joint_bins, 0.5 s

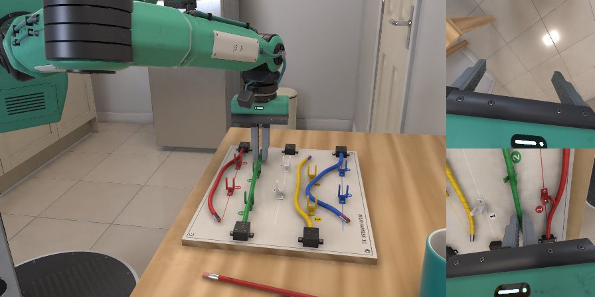R joints 9 100 -19 115 96 -77 -25, 424 -532 20, 0 1 -100, -72 69 0, 7. L joints 92 5 -65 93 94 -115 89, 496 -70 216, 0 0 -100, 0 100 0, 110. Torso joints 517. Camera -61 -1166 361, 49 79 -38, 84 -54 -4

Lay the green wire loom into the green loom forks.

129 131 125 129 128 131 128 61 128 127 128 128 128 128 128 255 128
